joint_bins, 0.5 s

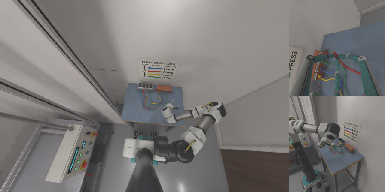R joints 90 47 -146 133 9 -89 -38, 501 -276 107, 66 -35 -67, -59 31 -74, 11, tips 0 -14 200, 9 7 198, -8 7 198. Torso joints 506. Base. Camera 38 -2 1150, 44 5 -89, 9 -100 0

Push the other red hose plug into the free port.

114 159 149 91 86 214 67 0 128 128 128 128 128 128 128 128 128 128 128 128 128
